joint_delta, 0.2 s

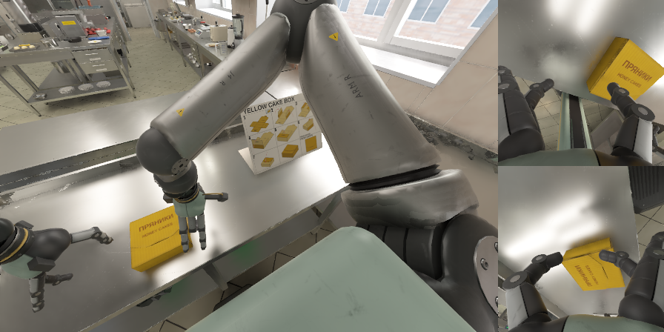R joints 121 10 -112 124 -64 6 44, 414 -13 131, 19 0 -98, -91 37 -18, 52, tips 0 -36 131, 23 101 130, 0 34 133, -23 103 129. L joints 124 64 -121 130 -72 11 -91, 421 273 134, 6 -13 -99, 41 -90 14, 84, tips 0 51 145, 23 -101 131, 0 -50 147, -23 -103 129. Torso joints 729. Base. Camera 124 -36 605, 59 -32 -74, -48 -88 0

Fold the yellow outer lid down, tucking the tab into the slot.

R499511500502504503487499t500500500i500501499m500500500r500501500 L503503500498494503495499t500500500i500497498m500500499r500500500
